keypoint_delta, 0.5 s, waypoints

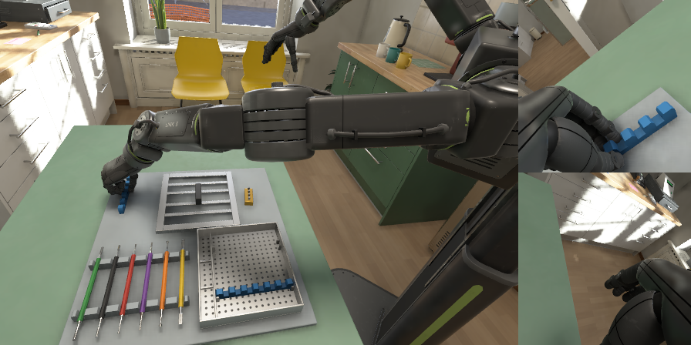R 80 220 794, 0 100 0, -83 0 56, 81, tips 13 -10 103, 18 89 104, 3 90 105, -11 90 102, -24 88 86. L -279 457 489, -3 99 12, 98 0 20, 8, tips 13 -28 105, 21 -48 106, 6 -49 106, -8 -34 56, -18 -33 50. Base. Camera 481, 6 61 79, 100 -9 0

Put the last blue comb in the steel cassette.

R500500500 L501483500493501497507501501t501491497i499503498m499504498r500500496l500500497 B500500500
